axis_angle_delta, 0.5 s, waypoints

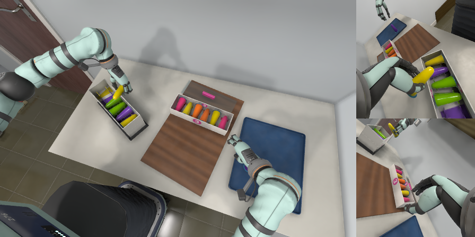R 520 -381 184, 28 20 -94, 65 68 33, 38, tips 13 14 105, 17 65 106, 3 64 106. L 555 118 209, -17 32 -93, 0 95 32, 23, tips 12 -22 104, 18 -57 105, 4 -59 105. Base. Camera 317 -292 760, 36 22 -91, 43 -90 -5

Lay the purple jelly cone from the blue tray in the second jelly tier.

right position: 1.0 -11.0 -7.2; rotation: -0.45 0.77 -0.46 22.2; gripper: 3.8; thumb: 0.0 0.0 0.0; index: 0.0 0.0 0.0; middle: 0.0 0.0 0.0
left position: 0.5 15.8 -4.3; rotation: 0.47 -0.32 -0.82 32.9; gripper: 0.8; thumb: 0.1 -1.2 -0.3; index: 0.0 0.6 -0.1; middle: 0.0 0.4 -0.1
base: 0.0 0.0 0.0
